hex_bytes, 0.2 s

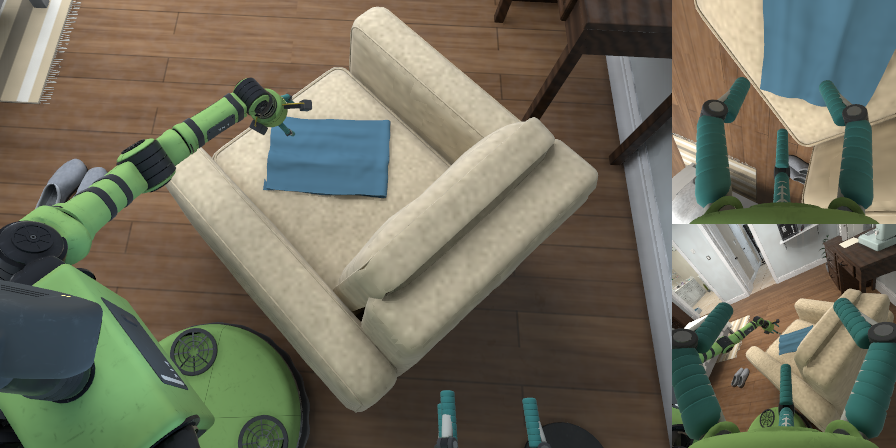R 148 585 34, 2 7 100, 99 -15 -1, 102. L -135 1167 765, 22 91 34, 49 20 -85, 77. Camera 1782, 0 93 37, 100 0 0

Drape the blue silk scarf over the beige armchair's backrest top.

6E47D68158008008000017918389048008008003F3
